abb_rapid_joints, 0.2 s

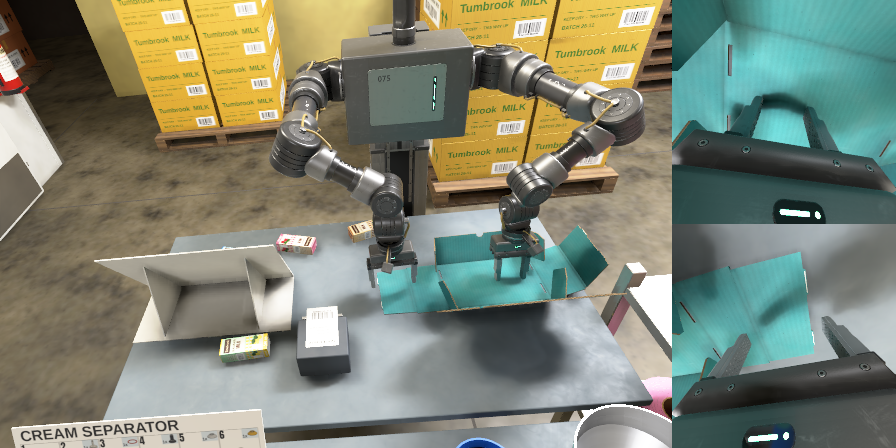R joints 92 9 -118 93 -60 0 -8, 497 -76 819, 0 4 -100, 5 -100 -4, 100. L joints 91 32 -125 111 -55 -20 -13, 481 244 796, 17 1 -98, 3 -100 0, 58. Torso joints 732. Base. Camera 1298 -145 1685, -77 -7 -63, -1 100 -9
T_ROB_R: MoveAbsJ [91.6,8.5,-118.2,93.4,-59.5,0.3,-8.5], vmax, fine, tool0;
T_ROB_R: g_MoveTo 99.7;
T_ROB_L: MoveAbsJ [91.1,31.6,-124.9,111.0,-55.1,-20.5,-12.9], vmax, fine, tool0;
T_ROB_L: g_MoveTo 58.0;
Set_torso [731.5];
Set_base [0.0,0.0,0.0];

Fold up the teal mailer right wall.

T_ROB_R: MoveAbsJ [91.6,8.1,-118.3,92.4,-59.7,1.2,-9.0], vmax, fine, tool0;
T_ROB_L: MoveAbsJ [89.9,31.2,-125.2,109.5,-54.3,-20.9,-13.8], vmax, fine, tool0;
T_ROB_L: g_MoveTo 59.4;
Set_torso [730.6];
